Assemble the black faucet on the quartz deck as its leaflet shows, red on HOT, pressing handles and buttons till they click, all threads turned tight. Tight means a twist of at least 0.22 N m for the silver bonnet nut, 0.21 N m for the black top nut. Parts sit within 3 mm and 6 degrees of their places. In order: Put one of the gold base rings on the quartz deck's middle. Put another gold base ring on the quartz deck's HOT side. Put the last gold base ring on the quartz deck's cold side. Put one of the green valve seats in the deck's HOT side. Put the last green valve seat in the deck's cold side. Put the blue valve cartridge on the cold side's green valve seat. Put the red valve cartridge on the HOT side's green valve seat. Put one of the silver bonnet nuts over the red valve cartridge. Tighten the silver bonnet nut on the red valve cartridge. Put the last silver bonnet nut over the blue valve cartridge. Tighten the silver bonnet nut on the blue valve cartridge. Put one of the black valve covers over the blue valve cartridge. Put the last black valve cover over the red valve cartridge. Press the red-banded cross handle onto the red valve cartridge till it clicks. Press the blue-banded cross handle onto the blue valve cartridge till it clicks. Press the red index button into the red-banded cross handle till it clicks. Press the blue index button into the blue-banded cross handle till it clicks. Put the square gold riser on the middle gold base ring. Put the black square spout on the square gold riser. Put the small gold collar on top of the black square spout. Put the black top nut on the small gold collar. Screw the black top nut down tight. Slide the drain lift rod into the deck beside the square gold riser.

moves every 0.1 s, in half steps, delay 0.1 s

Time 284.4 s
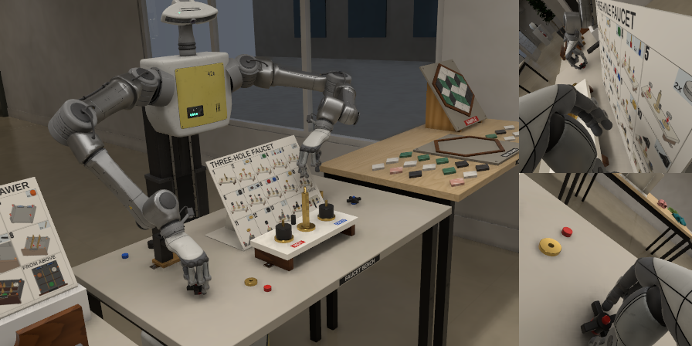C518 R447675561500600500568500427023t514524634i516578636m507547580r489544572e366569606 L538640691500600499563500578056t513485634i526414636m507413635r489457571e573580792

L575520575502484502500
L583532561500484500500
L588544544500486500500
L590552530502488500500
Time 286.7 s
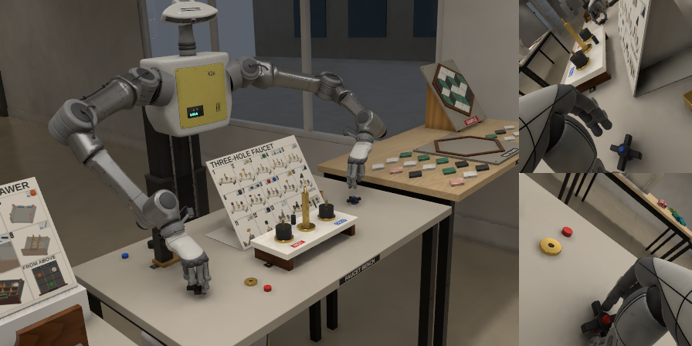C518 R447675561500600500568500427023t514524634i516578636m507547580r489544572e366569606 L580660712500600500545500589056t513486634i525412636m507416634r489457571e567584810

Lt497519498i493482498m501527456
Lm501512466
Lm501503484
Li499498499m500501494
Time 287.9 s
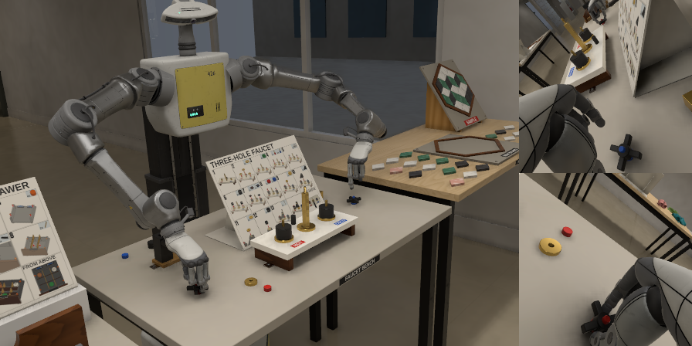C518 R447675561500600500568500427012t515530634i517569636m507547580r489544572e366569606 L580660712500600500545500589050t511495634i516403635m506453580r489457571e567584810

Rt501504500i500499499 Lt502490500i500511500
Rt501512497i502485495m500500499r500500499 Lt502491500i500510500
Rt503527489i505471487m500500497r500500497 Lt501491500i500505500
Rt505540481i508460478 Li500505500
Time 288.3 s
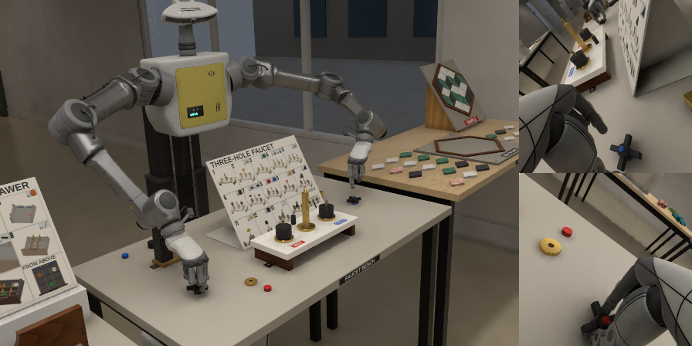C518 R447675561500600500568500427008t516532634i517567636m507547580r489544571e366569606 L580660712500600500545500589032t513483634i516416636m506453580r489457571e567584810

Rt505539481m500500496r500500497 Lt499501500i500505500
Rt505539481m500500497r500500497 Lt500489497i502519496m500500498r500499498
Rt505538481i508461478m500500497r500500497 Lt500501500i500502500m500500501r500499500
Rt505538482m500500497r500500497 Lt500496499i500503499m500500501
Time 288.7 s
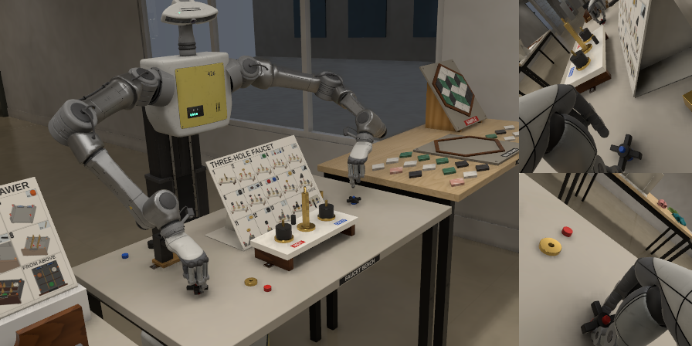C518 R447675561500600500568500427006t516534634i517565635m507547576r489544568e366569606 L580660712500600500545500589022t514477634i517425635m506453579r489457571e567584810

Rt505538482m500500497r500501497 Lt500503501i499492501r500500501
R498490502t504538482m500500497r500501497 Li499496501
R498474502t504538481m500500497r500501497 Li499496501
R503460504500498500500t504538481m500500497r500501497e507466495
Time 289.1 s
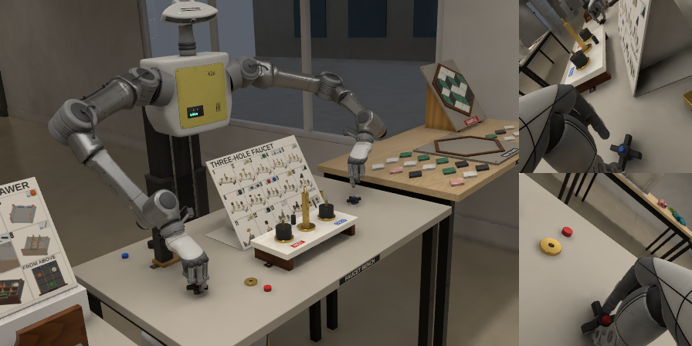C518 R447674561500600500568500427006t516534634i517565635m507547572r489545564e366568606 L580660712500600500545500589021t514476634i517424635m507453580r489456571e567584810

R512452510500494500500t504538482m500500497e511456494
R519440517500492500500t504538482m500501497r500501498
R530424525500488500500t504538482r500501499
R540414532500484500500t504538482
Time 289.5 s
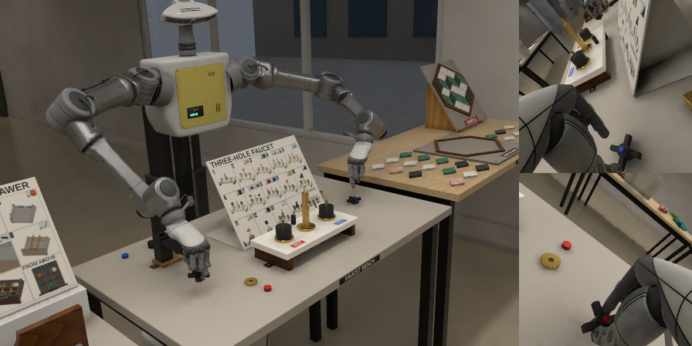C518 R450664563500600500571499429006t516534634i517565635m507548569r489546561e366560605 L580660712500600500545500589022t514476634i516422636m507453580r489456571e567584810

R545412537500482502500t504538482
R554416544502480502500t504538482
R565428550502476500500t504538482e546438497
R574446557500470500500t504538482
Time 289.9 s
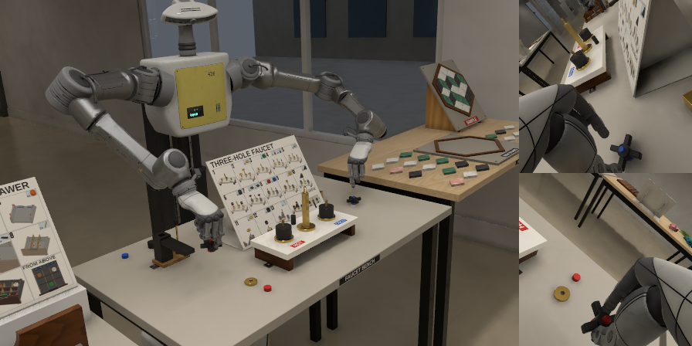C518 R460646571500600500579500439006t516534634i517565635m507549568r489546560e369545605 L580659712500600500545500589022t514476634i516422636m507453580r489456571e567584810

R579468562500468502500t504538482
R582484566500468502500t504538482
R584492567500468500500t504538482 L498498500
R584496567502466498500t504538482
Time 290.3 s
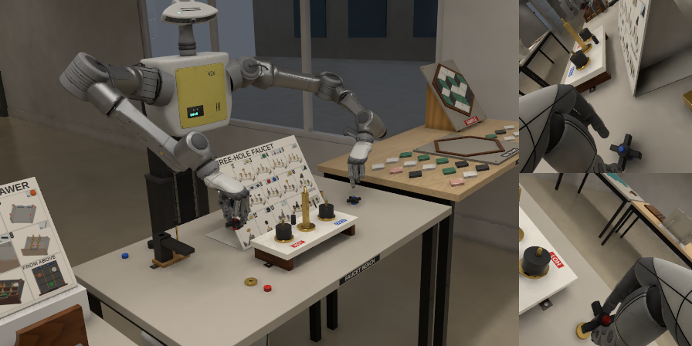C518 R477639583499600500591500459006t516534634i517565635m507549568r489546560e381538604 L580660712500600500545500589022t514476634i516422636m507453580r489456571e567584810

R584496565502466498500t504538482
R582496566500468500500t504538482e596486505
R579498562500470500500t504538482e597484511
R566500554500474500500t504538482e581492511
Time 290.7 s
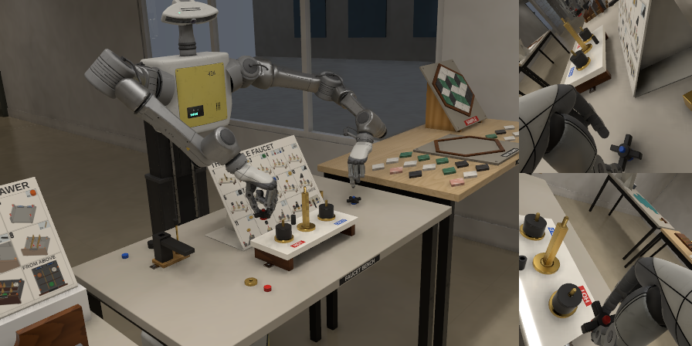C518 R496638598500600500599500483006t516534634i517565635m507549568r489546560e399536603 L580660712500600500545500589022t514476634i516422636m507453580r489456571e567584810

R547504539500480498500t504538482e560502508
R526510524500488498500t504538482
R508520509t504538482
R498520502t504538482
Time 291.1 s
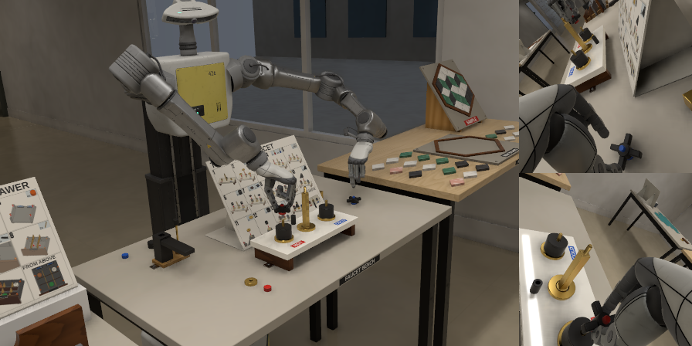C518 R508640606500600499600500499006t516534634i517565635m507549568r489546560e412536605 L580660712500600500545500589022t514476634i516422636m507453580r489456571e567584810

Rt504538482
Rt504538482
Rt504538482
Rt504538482
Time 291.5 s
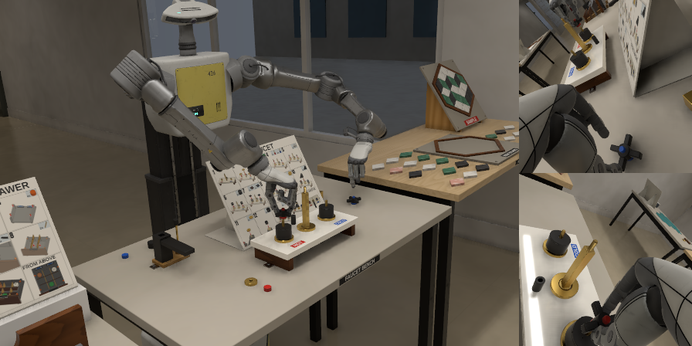C518 R508643607500600500600500499006t516534634i517565635m507549568r489546560e413539604 L580660712500600500545500589022t514476634i516422636m507453580r489456571e567584810

R498498500t504538482
Rt504538482
R496500501t504538482
Rt504538482 L496496501
R496498499t504538482
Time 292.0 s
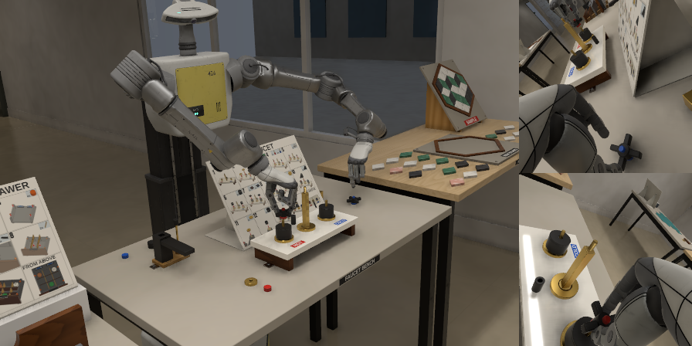C518 R508643607500600500600500499006t516534634i517565635m507549568r489546560e413539604 L580660712500600500545500589022t514476634i516422636m507453580r489456571e567584810

Rt504538482 L496498501
R496498501t504538482
Rt504538482
R496500501500498500500t504538482
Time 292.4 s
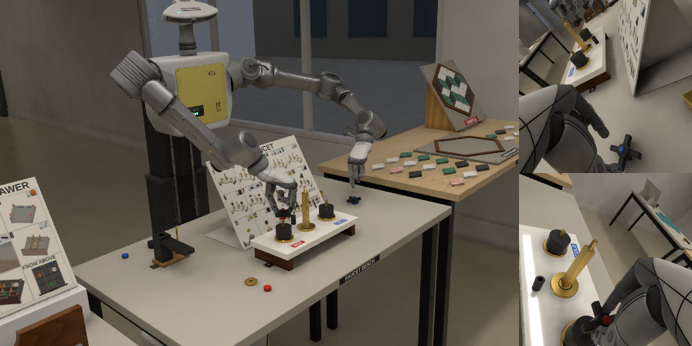C518 R508643606500600500600500499006t516534634i517565635m507549568r489546560e412539604 L579660712500600500545500589022t514476634i516422636m507453580r489456571e567584810

R494502501t504538482
Rt504538482
R496500501t504538482
R498502500t504538482
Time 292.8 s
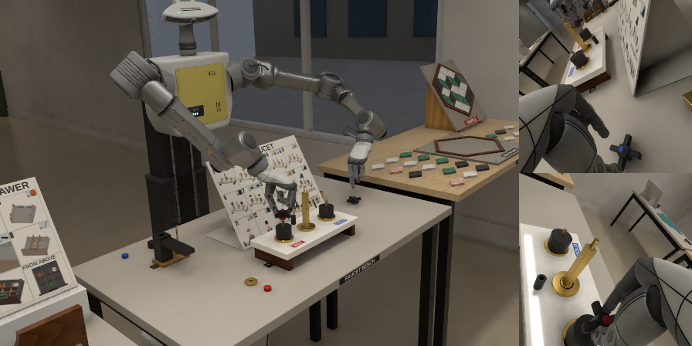C518 R508644606500600500600500500006t516534634i517565635m507549568r489546560e412539604 L579660712500600500545500589022t514476634i516422636m507453580r489456571e567584810

R498504500t504538482
R496506501t504538482
R496506501t504538482
Rt504538482
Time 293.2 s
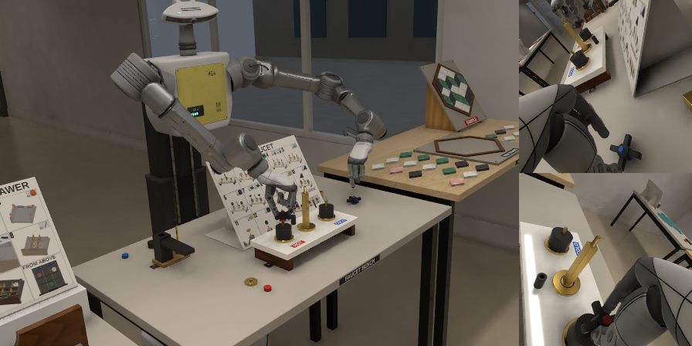C518 R508645606500600500600500500006t516534634i517565635m507549568r489546560e412540604 L579660712500600500545500589022t514476634i516422636m507453580r489456571e567584810

Rt504538482
Rt504538482
Rt504538482
Rt504538482
Rt504538482
Rt504538482
R494498501t504538482
Rt504538482
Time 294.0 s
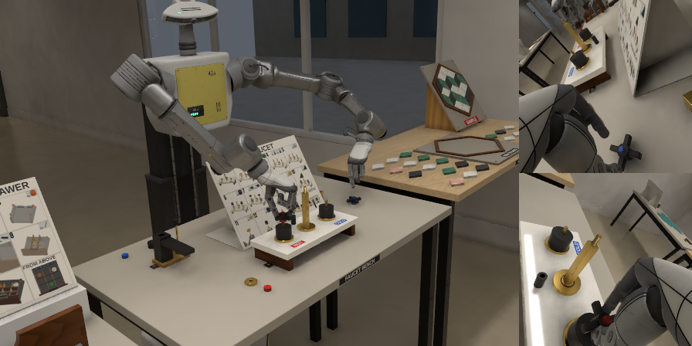C518 R508645606500600500600500500006t516534634i517565635m507549568r489546560e412541604 L579660712500600500545500589022t514476634i516422636m507453580r489456571e567584810

Rt504538482
Rt504538482
Rt504538482
R496504501t504538482
R496516501t504538482
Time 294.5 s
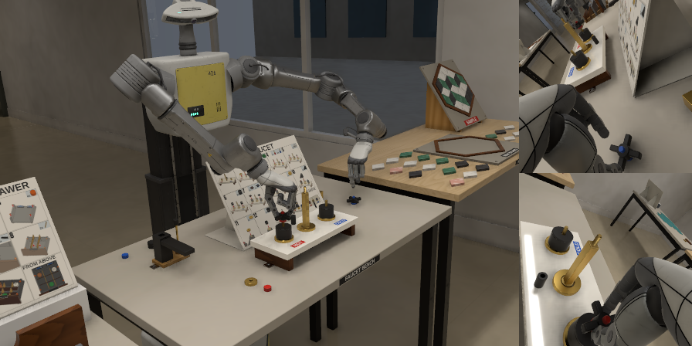C518 R508645606500600500600500500006t516535633i517566635m507549568r489546560e412541604 L580660712500600500545500589022t514476634i516422636m507453580r489456571e567584810

R496526501t504538482
R496526499t504538482
R496522499t503538482
R494526501t504538482
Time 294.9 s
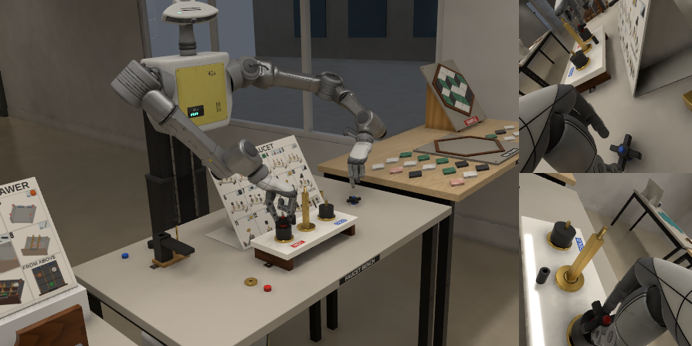C518 R508649606500600500600500500006t516534634i517565635m507549568r489546560e412545603 L579660712500600500545500589022t514476634i516422636m507453580r489456571e567584810

R494532499t504538482
Rt504538482
R494522499t505538482i508461479
R494510499t505539481
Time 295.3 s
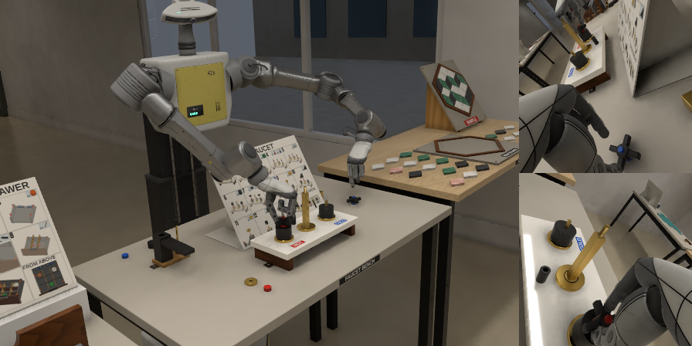C518 R508650606501600499600499500007t516534634i517565635m507549568r489546560e412547603 L579659712500600500545500589022t514476634i516422636m507453580r489456571e567584810

R492500499t505539481
R492492499t505539482
R494488501t505538482
Rt505538482
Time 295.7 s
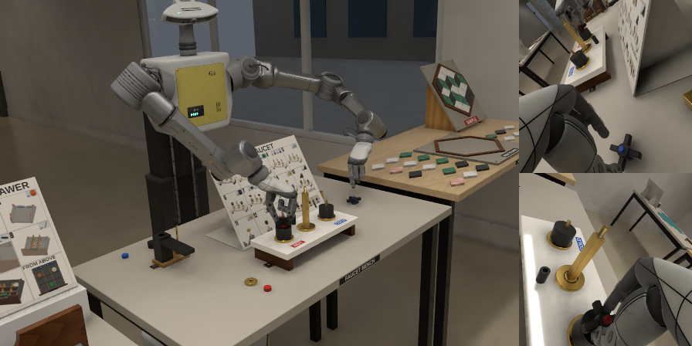C518 R508650606500600500600500500007t516534634i517565635m507549568r489546560e412546603 L580660712500600500545500589022t514476634i516422636m507453580r489456571e567584810

Rt505538482
Rt504538482
Rt504537482i508460478
Rt502522492i504476490 L493506497
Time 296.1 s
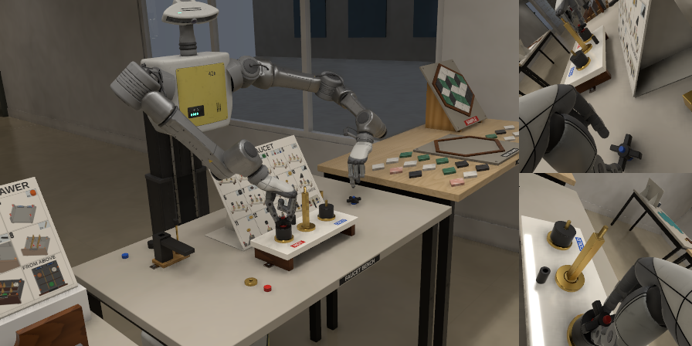C518 R508650606500600500600500499006t516534634i517566635m507549568r489546560e412546603 L580660712500600500545500589022t514476634i516422636m507453580r489456571e567584810

Rt500502500i500498500 L488524488500498500500
Rt500499500i500501500 L487536482
L487536484500498498500
Rt500499499i500499499 L490534489500498498500
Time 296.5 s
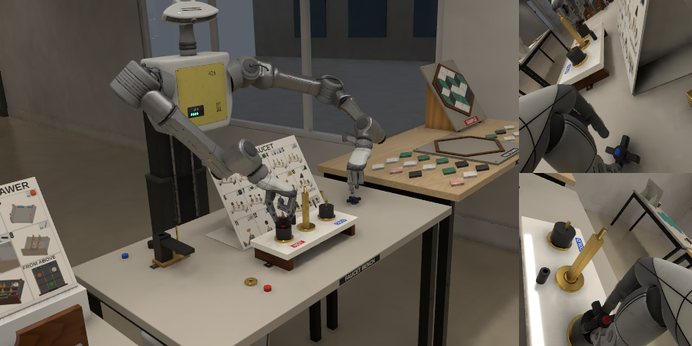C518 R507649606500600500600500499009t516533634i516569636m507549568r489546560e412545603 L578666709499600500544500590022t514476634i516422636m507453580r489456571e567587808

Ri500499499 L495532495
Rt499496500i500502499 L498528498
Rt499493500i500507499m500499505r500498505 L496524501
Rt499494501i500508500 L496518501
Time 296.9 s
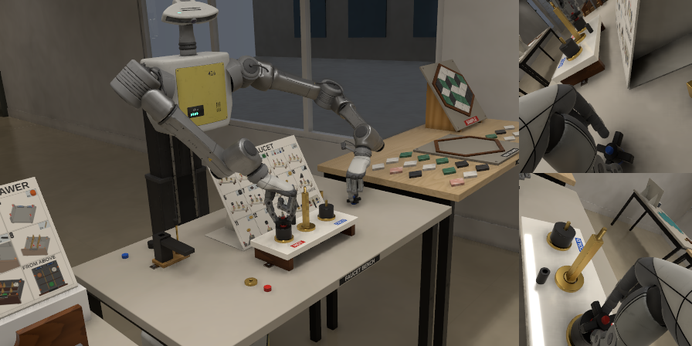C518 R507649606500600500600500500012t515531633i516570635m507548568r489546560e412545603 L577673708500600500543500590022t514476634i516422636m507453580r489456571e566592805

Ri500505500m500499508r500499507
R496490499m500499508r500499506 L498500500
R496470499i500499500m500500506r500499506
R492460489500502500500
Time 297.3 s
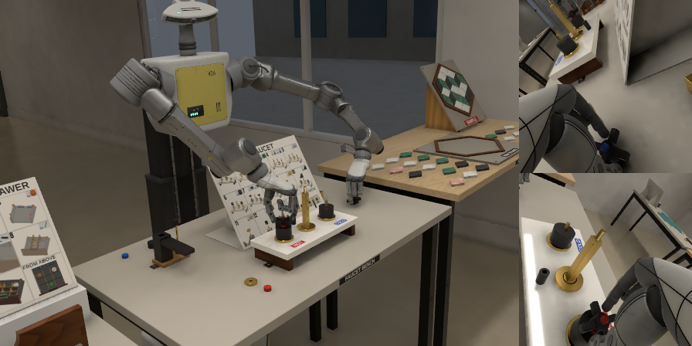C518 R507647606500600500600500500020t514525634i516577635m507547577r489544569e412544603 L577675708500600500543500590022t514476634i516422636m507453580r489456571e566594805

R484470466500510500500m500500502
R474482439500516500500
R463492413500522500500
R460504401500526500500
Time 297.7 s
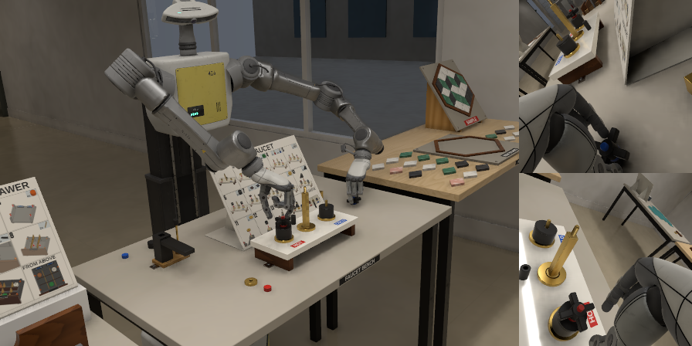C518 R503641597500600500600500491019t514525634i516576635m507546580r489543571e409538604 L577675708500600500543500590022t514476634i516422636m507453580r489456571e566594805

R458518402500528500500
R461536409500526500500
R467558420500522500500
R471574432498520500500
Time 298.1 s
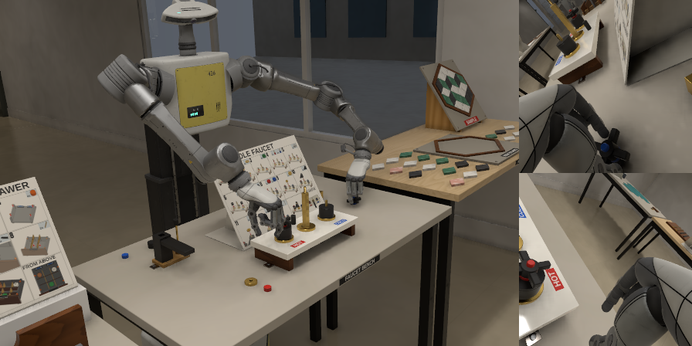C518 R495647576500600501596501471019t514525634i516576635m507546580r489543571e404541603 L577675708500600500543500590022t514476634i516422636m507453580r489456571e566594805

R474584441498516498500
R478576453498512498500
R485558468498510498500
R491534483498506498500
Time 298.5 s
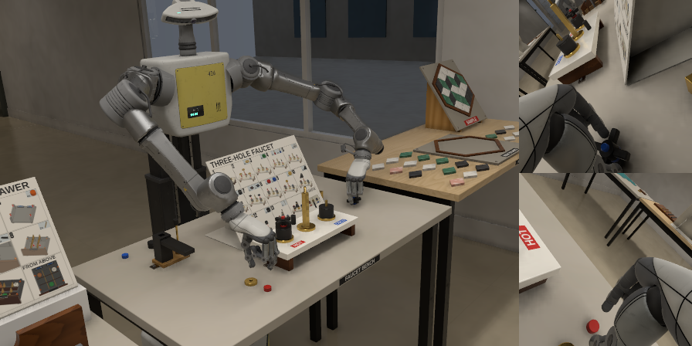C518 R490664563500600501592501461019t514526634i516576635m507546580r489543571e404557601 L577675708500600500543500590022t514476634i516422636m507453580r489456571e566594805

R495516495
hold
hold
hold
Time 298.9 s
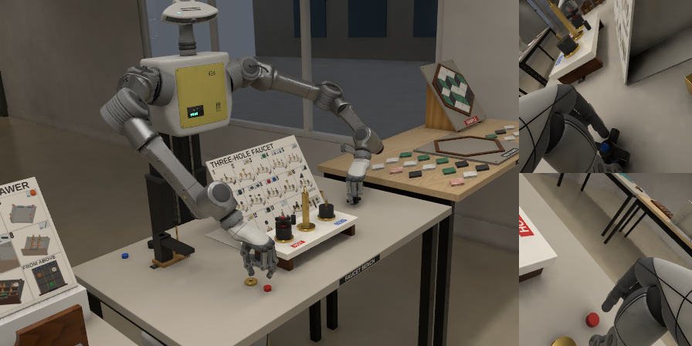C518 R490667562500600500591500459019t514526634i516576635m507546580r489543571e403562601 L577675708500600500543500590022t514476634i516422636m507453580r489456571e566594805

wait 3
R498498502
hold
R498498502
hold
Lt500499500i500502500
R498498502 Lt501495500i500505500
Li500505500
Li500506500
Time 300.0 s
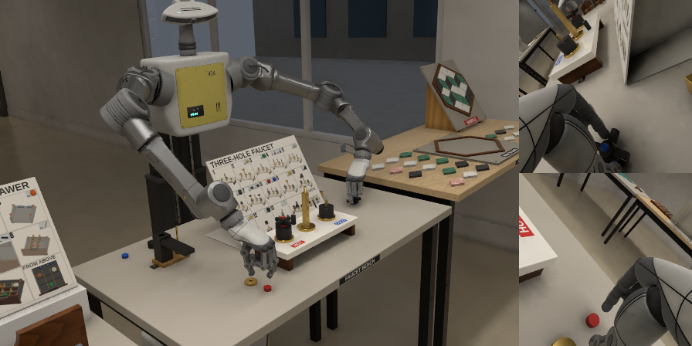C518 R490667562500600500591500459019t514526634i516576635m507546580r489543571e403563601 L577675708500600500543500590018t515474634i516425636m507453580r489456571e566594805

Lt501497501i500506500
Li500506500
Lt500497500i500506500
Lt501495500i500506500
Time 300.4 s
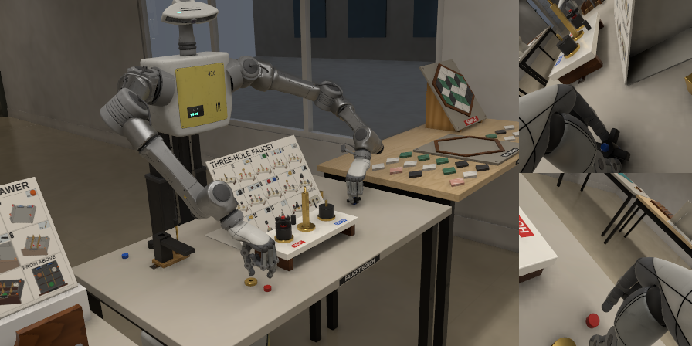C518 R490667562500600500591500459019t514526634i516576635m507546580r489543571e403563601 L577675708500600500543500590011t515470635i517432636m507453580r489456571e566594805

Lt501494500i500501500
Lt501486496i502514495m500500499r500500499
L498498500t503472489i505529487m500500497r500500497
Lt505460480i509541477
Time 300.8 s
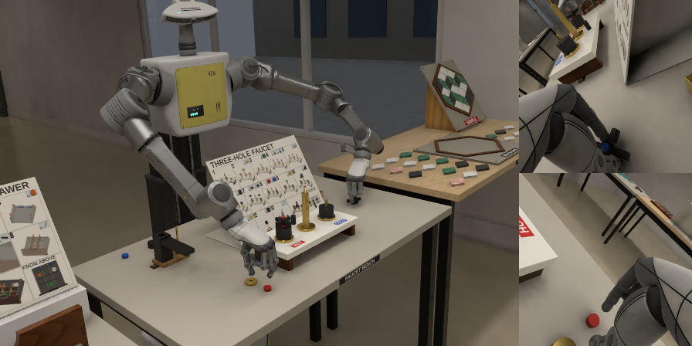C518 R490667562500600500591500459019t514526634i516576635m507546580r489543571e403563601 L577675708500600500543500590007t516467635i517434636m507453580r489456571e566594805

L498494500t505460481i508539478m500500496r500500497
L498482500t505461481i507540477m500500497r500500497
L498466500t505461481m500500497r500500497
L493456493500504500500t505461481m500500497r500500497
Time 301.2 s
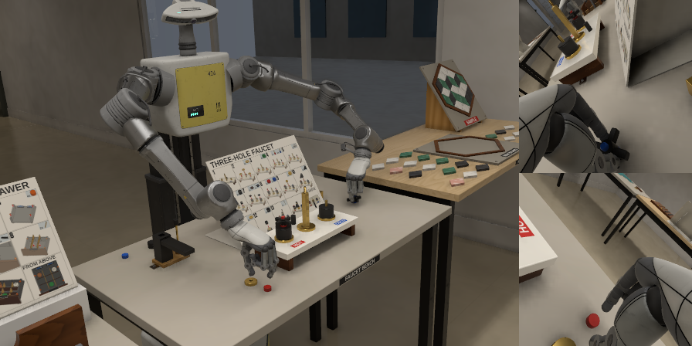C518 R490667562500600500591500459019t514526634i516576635m507546580r489543571e403563601 L577673708500600500543500590005t516465634i517434635m507453575r489456567e566593805

L489446484500508500500t505462481m500500497r500499497
L483432470500514500500t504461481i508540478m500500497r500499497
L479416459500520500500t504462481m500500497r500499497
L474410450500524500500t504462482m500500497
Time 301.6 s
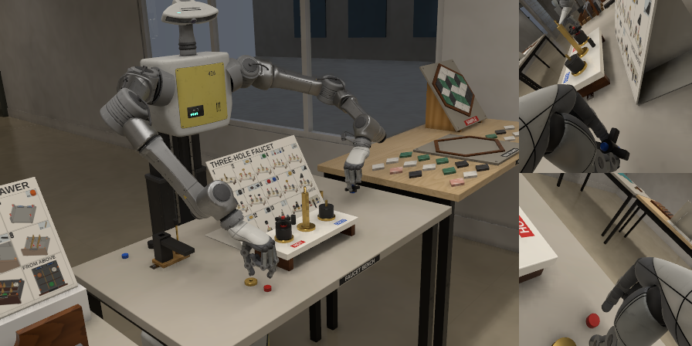C518 R490667562500600500591500459019t514526634i516576635m507546580r489543571e403563601 L575660703500600500550500586005t516465634i517434636m507453572r489455563e569587804

L471412446500528500500t504462482m500500497r500499498
L465422437500532502500t505462482m500499498
L460436429502536502500t505462482m500499498
L459460426502536500500t505462482m500499499
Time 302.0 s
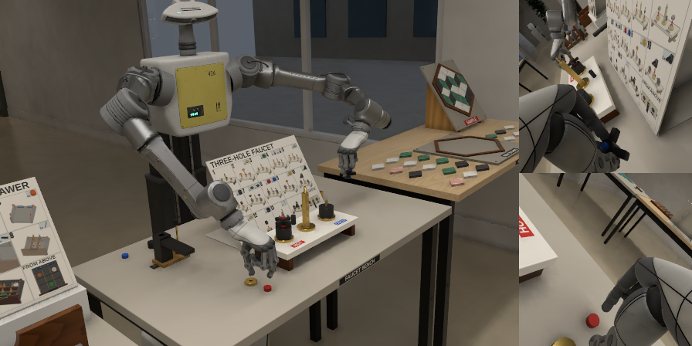C518 R490667562500600500591500459019t514526634i516576635m507546580r489543571e403563601 L568642690500600500568500573006t516465634i517434636m507452569r489454560e573582792

L459478424500538500500t505462482
L459490424500538500500t505462482
L459494424500536500500t505462482
L459496426500536500500t505462482
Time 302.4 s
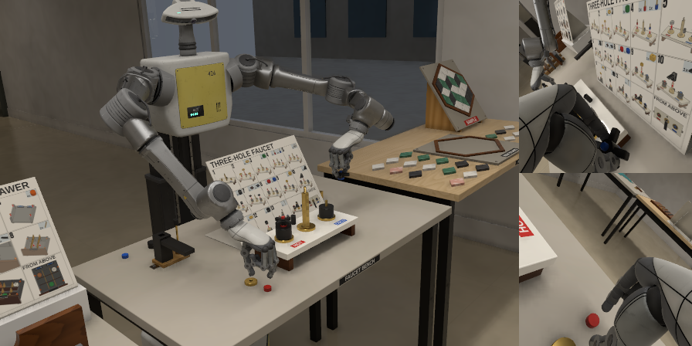C518 R490667562500600500591500459019t514526634i516576635m507546580r489543571e403563601 L560639673500600500586500551006t516465634i517434636m507452568r489454560e574583770

L459498426500538500500t505462482
L459496426498538498500t505462482
L460496428498536498500t505462482
L462496429500534498500t505462482
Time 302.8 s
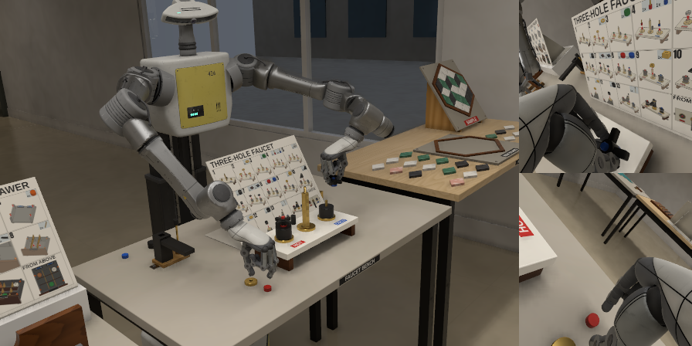C518 R490667562500600500591500459019t514526634i516576635m507546580r489543571e403563601 L551638656499600500597501524006t516465634i517434636m507452568r489454560e568584746

L465498435500534498500t505462482
L471502448500526498500t505462482
L480508465500518498500t505462482
L489516484t505462482
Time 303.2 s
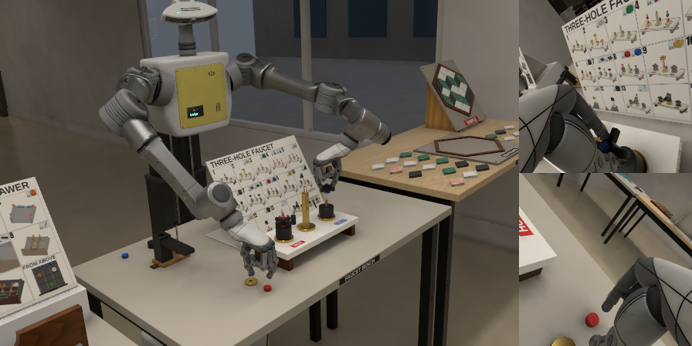C518 R490667561500600500591500459019t514526634i516576635m507546580r489543571e403563601 L544639643500600501600500502006t516465634i517434636m507452568r489454560e558582724

L496520499t505462482
L501514506t505462482
L501504504498502500500t505462482
Lt505462482
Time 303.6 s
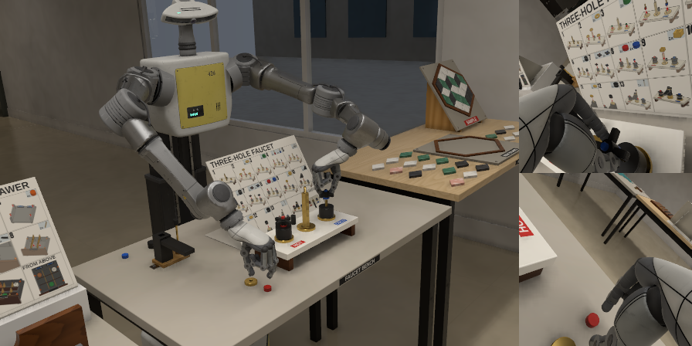C518 R490667562500600500591500459019t514526634i516576635m507546580r489543571e403563601 L544643641500600500600500499006t516465634i517434636m507452568r489454560e555584720

Lt505462482
Lt505462482
Lt505462482
L499496506t505462482
L501496508t505462482
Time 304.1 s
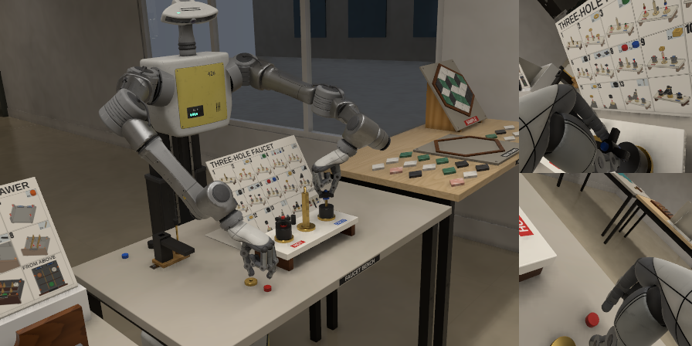C518 R490667562500600500591500459019t514526634i516576635m507546580r489543571e403563601 L543643641500600500600500499006t516465634i517434636m507452568r489454560e555584720

Lt505462482
Lt505462482
L499498504t505462482
Lt505462482
L499498504500498500500t505462482
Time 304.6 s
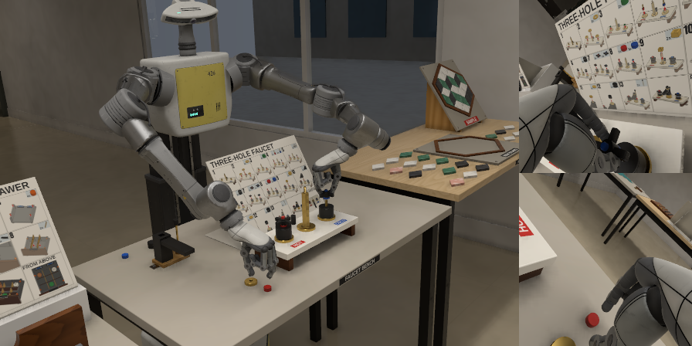C518 R490667562500600500591500459019t514526634i516576635m507546580r489543571e403563601 L544643642500600500600500499006t516465634i517434636m507452568r489454560e555584720

L499500504500496500500t505462482
L499504504500496500500t505462482
L499506504t505462482
L499506504t505462482
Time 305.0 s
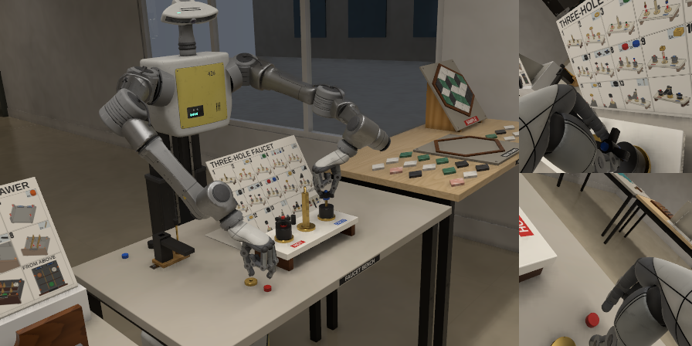C518 R490667562500600500591500459019t514526634i516576635m507546580r489543571e403563601 L544644642500600500600500501006t516465634i517434636m507452568r489454560e555584721

L499506504t505462482
L499504504t505462482
Lt505462482
Lt505462482
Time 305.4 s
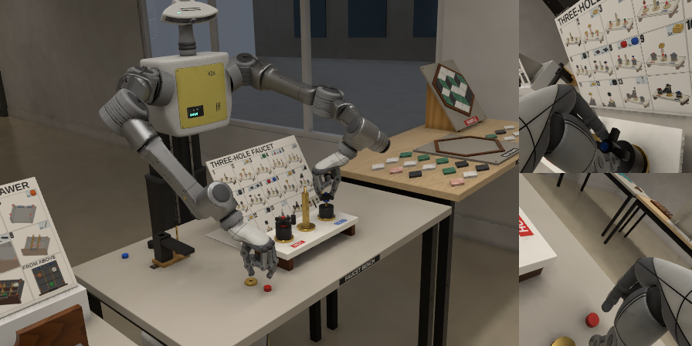C518 R490667562500600500591500459019t514526634i516576635m507546580r489543571e403563601 L544645642500600500600500501006t516465634i517434636m507452568r489454560e555585721

Lt505462482
Lt505462482
L499502504t505462482
L499514504t505462482
L499524504t505462482i508541477
L499524504t505462482
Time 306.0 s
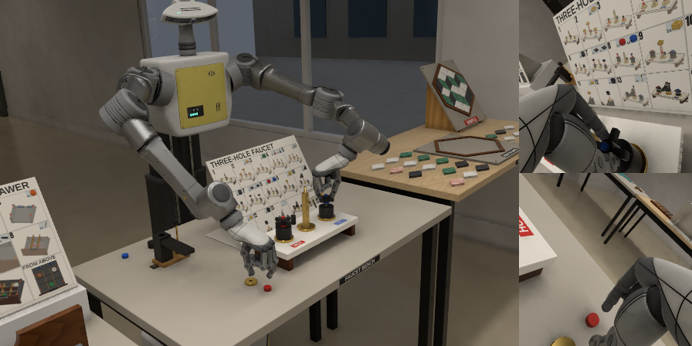C518 R490667562500600500591500459019t514526634i516576635m507546580r489543571e403563601 L544648642500600500600500501006t516465634i517434636m507452568r489454560e555586721

L499520504t505462482
L499526504t505462482
L501530504t505461482i508540478
L501530504t505460481i508539479
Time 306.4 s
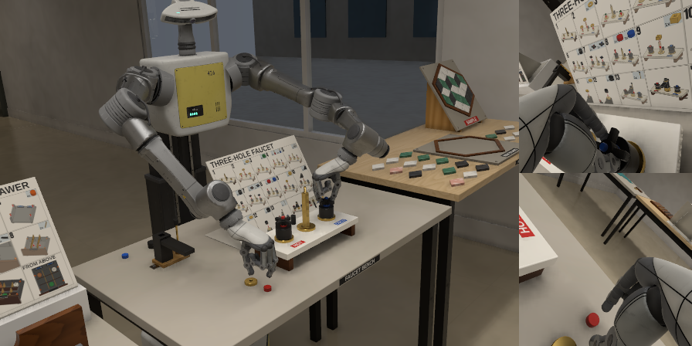C518 R489667562501600500591499459019t514526634i516576635m507546580r489543571e403563601 L543650642499600499600501501006t516466634i517436635m507452568r489454560e554587720

L501524504t505460481
L501512504t505460481
L501502504t505460481
L498492502t505460481
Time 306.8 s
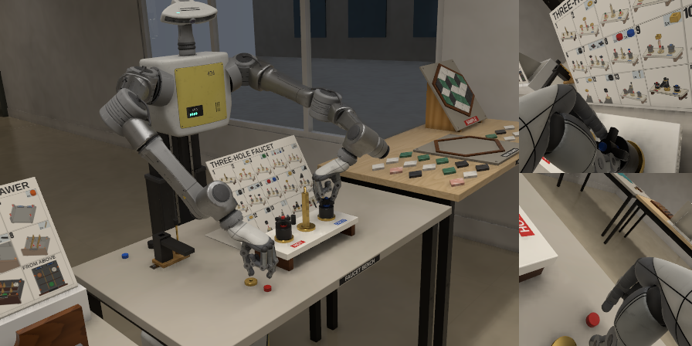C518 R490667562500600500591500459019t514526634i516576635m507546580r489543571e403563602 L543650642499600500600501501006t516466634i517435635m507452568r489454560e553588720

L498488502t505460481
L499488504t505460481
Lt505460481
Lt505460481i508540478
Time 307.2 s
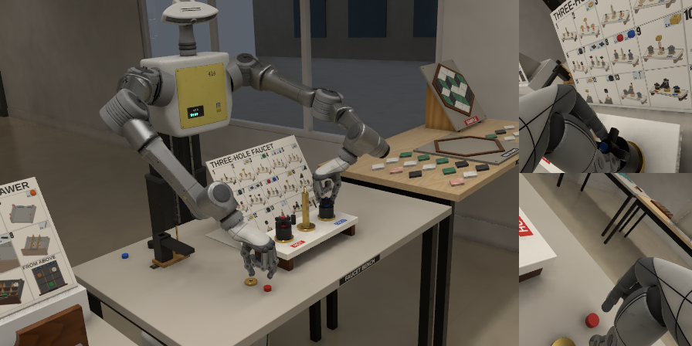C518 R490667561500600500591500459019t514526634i516576635m507546580r489543571e403563601 L544650642500600500600500501006t516466634i517435635m507452568r489454560e554587720

Lt505460481
R501502504t500501500i500499500 Lt503473490i505528488
R510514498t500505499i500497499 Lt501493498i501507498
R517524495t500501500i500501500 Lt500501500i500499500
